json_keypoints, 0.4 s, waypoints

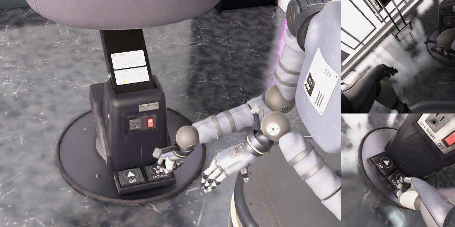R 397 -297 82, -10 23 -97, 37 -89 -25, 0, tips 33 78 94, 32 112 121, 6 40 64, -10 38 58, -22 37 55. L 304 -27 336, 0 0 -100, -100 0 0, 96, tips 15 12 123, 21 -106 124, 4 -106 125, -13 -107 122, -28 -104 102. Camera 655 944 1382, -15 -76 -63, -99 16 4
{"right": {"points": [408.9, -325.5, 197.7, 393.8, -288.5, 84.1, 401.1, -306.4, 79.1], "thumb": [32.7, 78.2, 94.2], "index": [31.5, 112.1, 120.6], "middle": [5.7, 40.0, 64.2], "ring": [-10.1, 37.7, 58.3], "little": [-22.1, 37.3, 54.6]}, "left": {"points": [304.2, -27.3, 456.3, 246.2, -27.2, 336.3, 362.2, -27.3, 336.2], "thumb": [15.1, 12.0, 123.1], "index": [21.1, -105.6, 124.2], "middle": [4.0, -106.2, 125.3], "ring": [-12.6, -106.9, 121.5], "little": [-28.2, -104.4, 102.2]}}

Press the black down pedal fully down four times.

{"right": {"points": [410.3, -328.6, 178.8, 393.6, -289.3, 66.2, 401.0, -307.0, 60.7], "thumb": [33.5, 78.3, 94.2], "index": [29.2, 110.4, 121.3], "middle": [5.6, 39.7, 64.8], "ring": [-10.3, 38.0, 59.2], "little": [-21.7, 37.8, 55.1]}, "left": {"points": [304.0, -27.4, 456.8, 245.9, -27.3, 336.8, 361.9, -27.4, 336.8]}}
